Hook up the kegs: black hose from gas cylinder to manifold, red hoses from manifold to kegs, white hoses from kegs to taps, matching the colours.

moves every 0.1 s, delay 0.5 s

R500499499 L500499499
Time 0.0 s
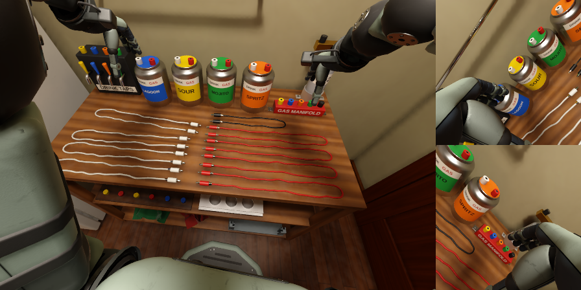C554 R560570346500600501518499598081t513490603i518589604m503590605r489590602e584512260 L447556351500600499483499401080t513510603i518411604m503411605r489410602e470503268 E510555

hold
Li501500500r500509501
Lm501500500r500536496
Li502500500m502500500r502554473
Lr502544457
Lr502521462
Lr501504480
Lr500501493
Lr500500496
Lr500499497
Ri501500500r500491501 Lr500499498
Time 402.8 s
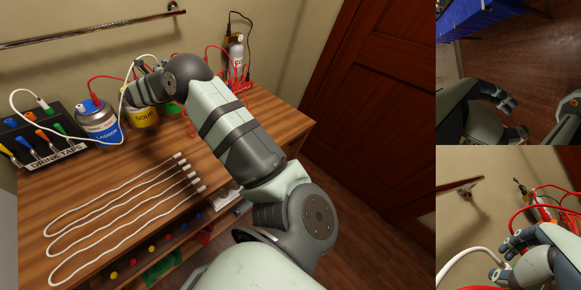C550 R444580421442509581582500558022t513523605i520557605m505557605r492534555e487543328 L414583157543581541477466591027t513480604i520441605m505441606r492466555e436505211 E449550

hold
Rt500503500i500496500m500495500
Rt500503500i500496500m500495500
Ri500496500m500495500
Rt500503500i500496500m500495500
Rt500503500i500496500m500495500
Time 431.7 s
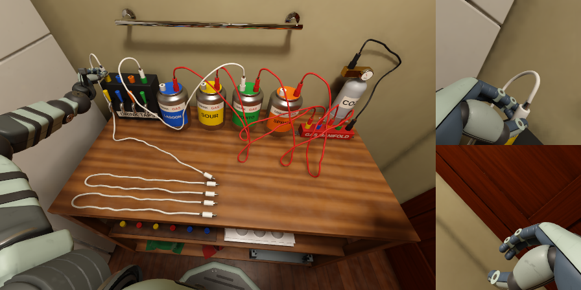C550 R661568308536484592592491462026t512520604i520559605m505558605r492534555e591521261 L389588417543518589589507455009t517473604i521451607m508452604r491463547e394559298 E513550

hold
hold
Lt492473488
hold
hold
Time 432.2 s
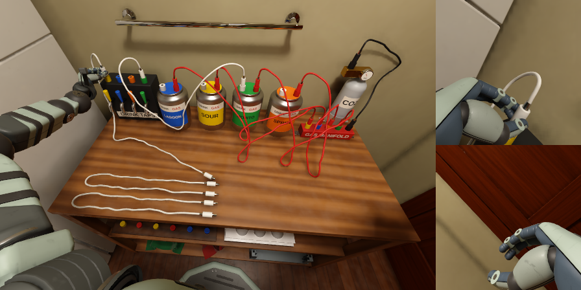C550 R661568308536484592592491462026t512520604i520559605m505558605r492534555e591521261 L389588418543518588589507455009t516473604i521451607m508452604r491463547e395559298 E513550

L499501499
L500498498t496480492i498510496m497511494
L500498498t498493498i500504499m499504499
L500498499t501500500i500499500m501500500
Lt500501500m501499500
Li499499500m500499500
Lt499500500i499499500m500499500
Lt499502500i500497500m500497500
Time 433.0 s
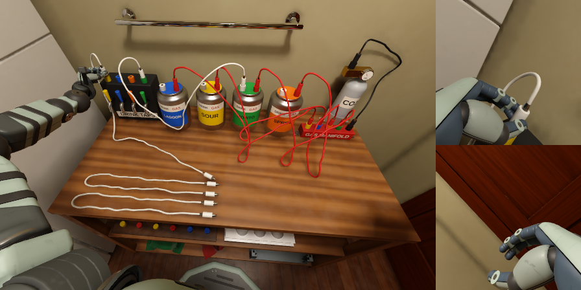C550 R661568307536484592592491462026t512520604i520559605m505558605r492534555e591521260 L389588417543519588589507455009t515474604i520451606m507452604r491463547e395559297 E513550

Lt498506500i500493499m500492500r500501502
L501499498t498506500i500493499m499491500r501502505
Lt498503500m498495501r501502505
Lt498499500i500498500r500502506
Lr500501504
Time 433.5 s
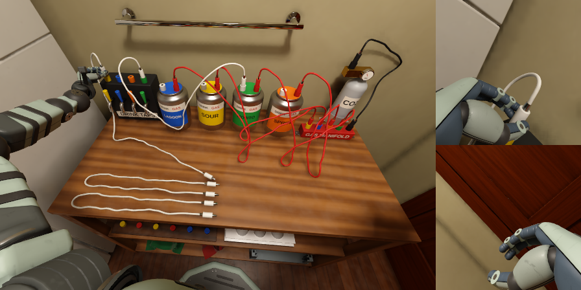C550 R661568307536484592592491462026t512520604i520559605m505558605r492534555e591521260 L389588417543519588589507455014t516476605i520449607m508450605r491463547e394559297 E513550

L500498499501500499500t499498500i500501500m499500500
L501494499503500494500m499500500
L501491500506501490500r500500501
L501492500505501492500
L501497499
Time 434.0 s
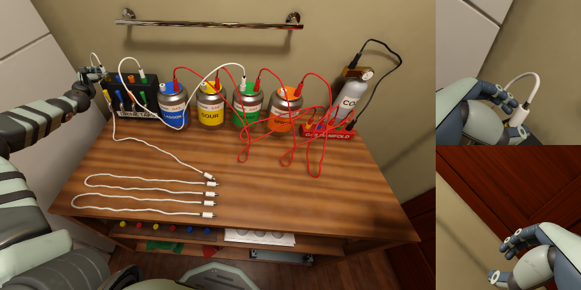C550 R661568307536484592592491462026t512520604i520559605m505558605r492534555e591521260 L389588417543519588589507455026t513481605i520442606m506442605r492466553e394559297 E513550

L502498498500500499500
hold
hold
L500493500t500499500i500501500m500501500
L500487500
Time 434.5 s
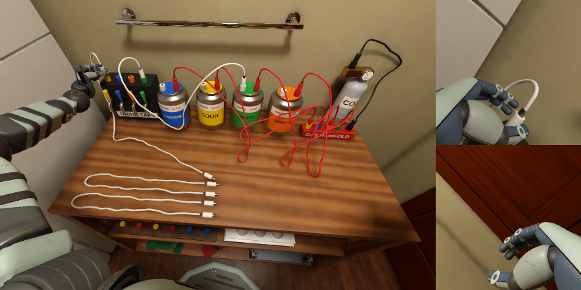C550 R661568307536484592592491462026t512520604i520559605m505558605r492534555e591521260 L389585417545509589589501455024t513479605i520442606m505442605r492466555e394560297 E513550

L501484500
L501486499
L501490500
hold
hold
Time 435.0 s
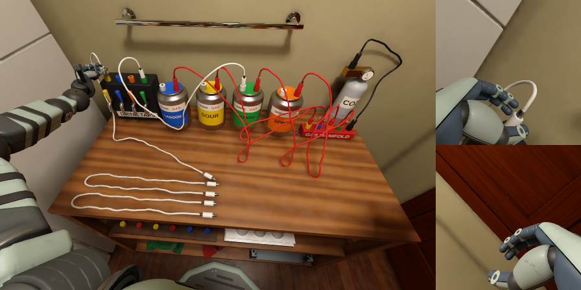C550 R661568307536484592592491462026t512520604i520559605m505558605r492534555e591521260 L389583417545509589589500455023t513479605i520443606m505443605r492466555e394559296 E513550

Lt500498500i500504500m500502500
Lt500495500i500507500m500505500
Li500507500m500505500
Lt500495500i500507499m500505500
Lt500495500i500507499m500505500
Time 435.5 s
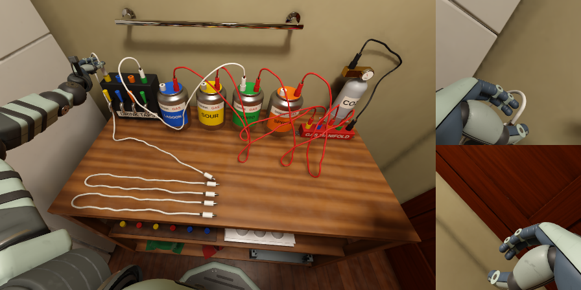C550 R661568307536484592592491462026t512520604i520559605m505558605r492534555e591521260 L389579418545509589589500455022t513478605i520443606m505443605r492466555e394557296 E513550

Li500506500m500505500
Lt500495500i500505500m500506500
Lt500495500i499506499m500506500
Lt500494500i499507498m500506500
Lt500493499m500501499
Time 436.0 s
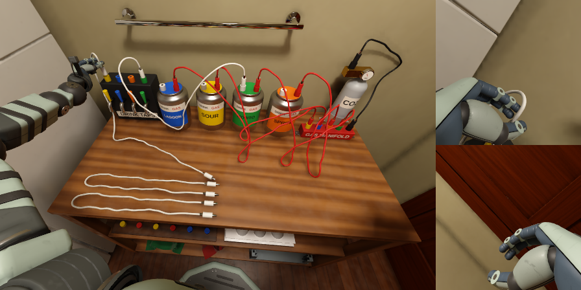C550 R661568307536484592592491462026t512520604i520559605m505558605r492534555e591521260 L389579418545509589589500455010t513473605i520452606m505449606r492466555e394557296 E513550

Lt501486495i498508497m499507496r500500499
Lt502478491i496511495m499511494r500500497
L501499498t501484494i496509496m499509496
L501500497t501484495i496509497
L500501496t501483494r500500498
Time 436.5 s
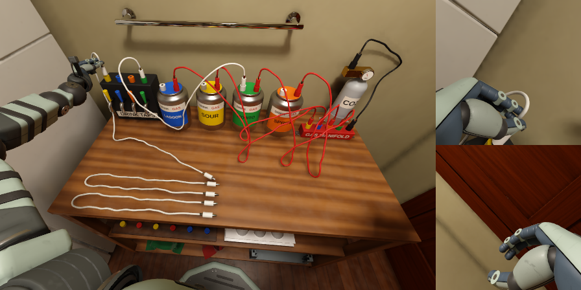C550 R661568307536484592592491462026t512520604i520559605m505558605r492534555e591521260 L389579418545509589589500455003t513471606i521456606m506455607r492466555e394557296 E513550

L500505497t501482494i497510496m499510496r500500498
L500508498t502479492i496511496m499511495r500500498
L500512499t502477491i496512495m499512494r500500498
L499515499t503474489i495513494m499513493r500500498
L499519499t503472487i495514493m501514492r500499498
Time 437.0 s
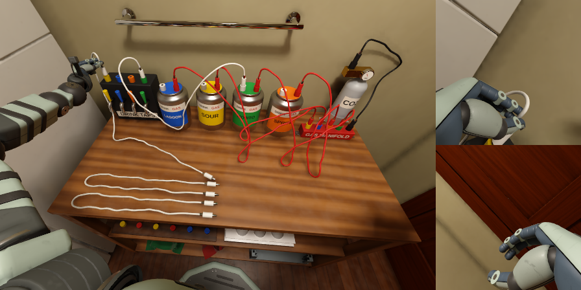C550 R661568307536484592592491462026t512520604i520559605m505558605r492534555e591521260 L390579417545509589589500455001t513470605i521457606m505455606r492466553e394557296 E513550

L499521499t502471487i493514494m500515492r500499498
L499523500t501471487
L498527500r500499499
L497530500m498516491
L497533500m497517491r500499499
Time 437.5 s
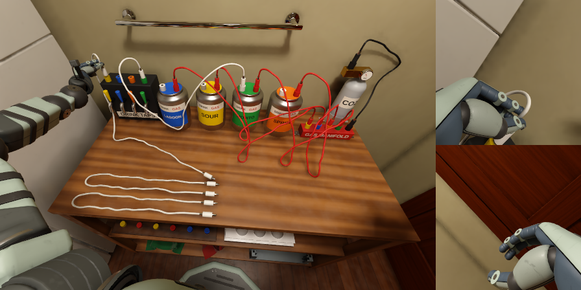C550 R661568308536484592592491462026t512520604i520559605m505558605r492534555e591521261 L389580418545507589589501455001t515469606i524457606m506455607r492466549e394559297 E513550

L497535500r500499499
R497499503 L497504503500500500500
Lt499472487i491516493
hold
Li491517493
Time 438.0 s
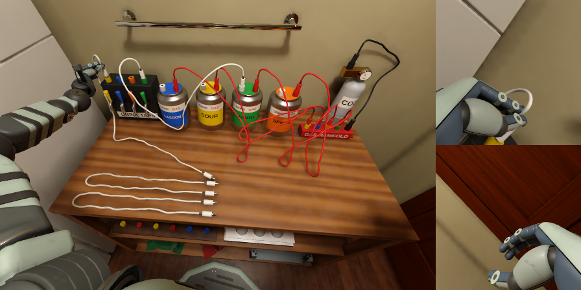C549 R661569308536484592592491462026t512520604i520559605m505558605r492534555e591521262 L389582419545504589589502455000t517468605i524457606m506453607r492465547e394560299 E513550

hold
hold
L501502499
L501501499498500500500
L500497499495501500500
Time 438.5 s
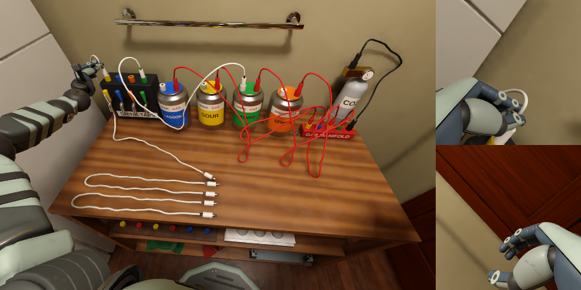C550 R661568308536484592592491462026t512520604i520559605m505558605r492534555e591521261 L389582418544503590590502455000t516467605i523454607m506456607r492464547e395560298 E513550

L500495499493501500500t499473487i491516493
L501495499t498484493i494508497m499506495r500501503
Lt497502498i496495499m500493498r500501505
L501496498500500500500t496512499i498487500m499486499r500502507
Lt497514499i498484499m499486499r500502506
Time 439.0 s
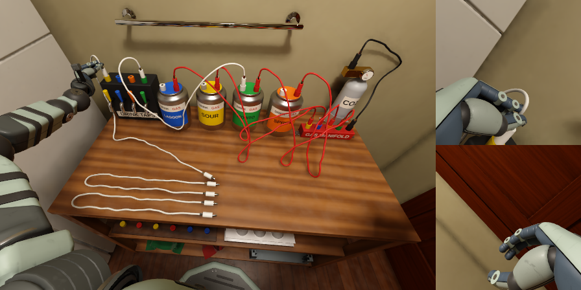C550 R661568307536484592592491462026t512520604i520559605m505558605r492534555e591521261 L389582418544504589590501455000t517467605i524455606m506456607r492464547e395560297 E513550

Lt498513500r500501504
L500500499t499505500i499496499m500497500
hold
Lt500499500i500501500
hold
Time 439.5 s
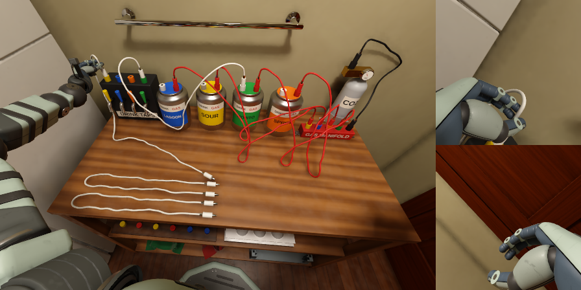C550 R661568307536484592592491462026t512520604i520559605m505558605r492534555e591521260 L389580418545509589589499455012t514473604i521448606m506447605r492466552e394558296 E513550

hold
L498499494
L495499488
L491500480
L488501474
L486503470
L486505468
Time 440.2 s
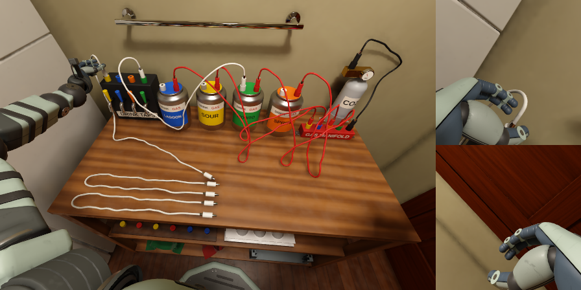C550 R661568307536484592592491462026t512520604i520559605m505558605r492534555e591521260 L389581418545510589589499455026t512480604i520441605m506441605r492466555e394558296 E513550

L488506471
L491505477
L496503486
hold
hold
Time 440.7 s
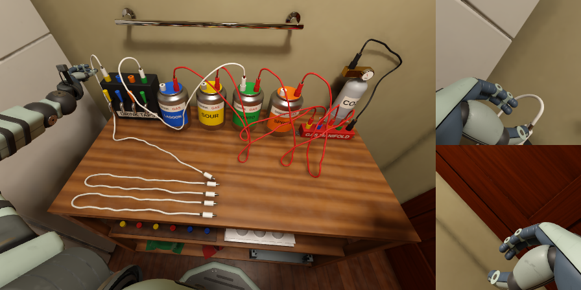C550 R661568307536484592592491462026t512520604i520559605m505558605r492534555e591521260 L384581408545510589589499455026t512480604i520441605m506441605r492466555e386560286 E513550

L501499499
hold
L502492500501500501500
L507475504504499502500
L515451509508499503500
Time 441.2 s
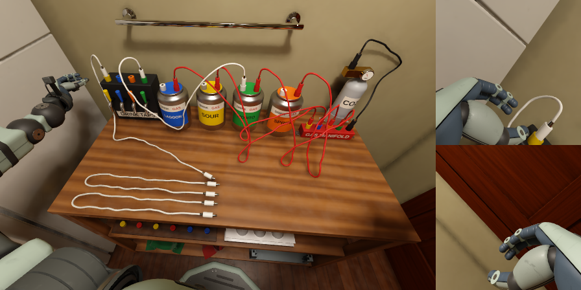C550 R661568307536484592592491462026t512520604i520559605m505558605r492534555e592521261 L380584399545510589589499455026t512480604i520441605m506441605r492466555e380569275 E513550

L525428511512500505500
L537404510516500507500
L550384505520500507500e517462517
L563371496523500507500e522458517
L574366483525501506500
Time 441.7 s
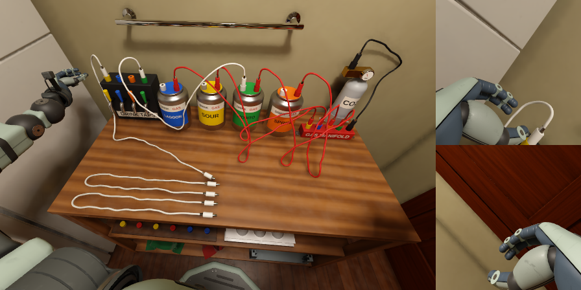C550 R661568307536484592592491462026t512520604i520559605m505558605r492534555e592521260 L382577400545507589589502455026t512480604i520441605m506441605r492466555e381567276 E513550

L586363467527502505500
L594368451528504504500
L598381437527505503500e538453503
L597397427525506502500e539458500
L592415423522506501500
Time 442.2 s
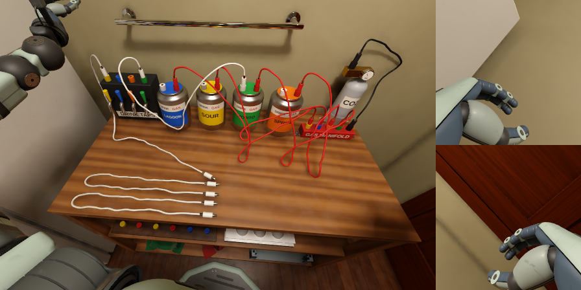C550 R661568307536484592592491462026t512520604i520559605m505558605r492534555e591521260 L406521403545483587588527460026t512480604i520441605m506441605r492466555e387550283 E513550

L585432422520507500500
L573450427517507500500
L558465437514507500500
L543477451510505500500
L527487468506504500500
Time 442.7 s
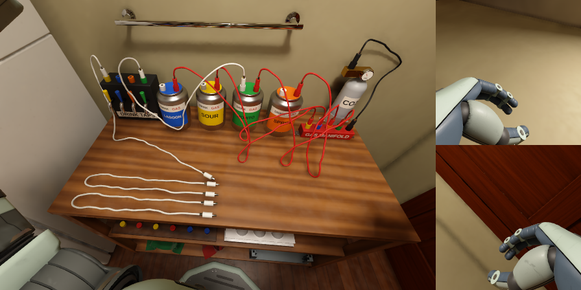C550 R661568307536484592592491462026t512520604i520559605m505558605r492534555e591521260 L455459373554448567583548471026t512480604i520441605m506441605r492466555e405525285 E513550

L512494484503502500500
hold
hold
hold
hold
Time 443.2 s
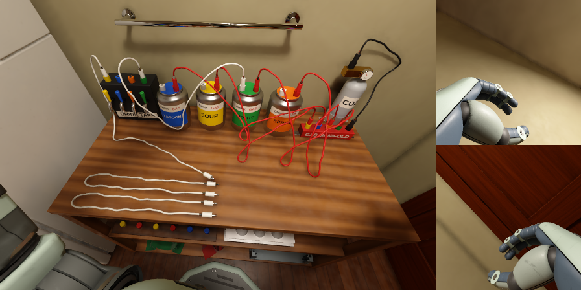C550 R661568307536484592592491462026t512520604i520559605m505558605r492534555e591521261 L486438342559435547580555475026t512480604i520441605m506441605r492466555e421511280 E513550

hold
hold
L497500499
L496501499
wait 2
L499499498
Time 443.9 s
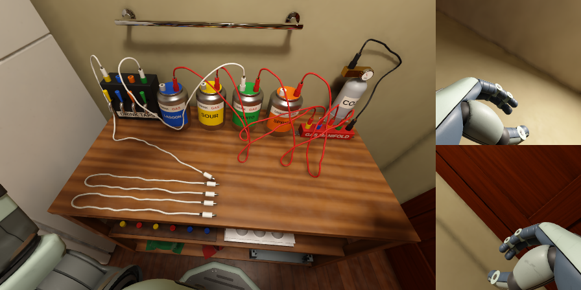C550 R661568307536484592592491462026t512520604i520559605m505558605r492534555e591521261 L489437338560433544579556475026t512480604i520441605m506441605r492466555e423510279 E513550

hold
L499504498500500502500e496503504
L499511498501500506500e489507504
L499519499501499511500e483510503
L499524498502498515500e478513503
L499528497502499518500e475517504
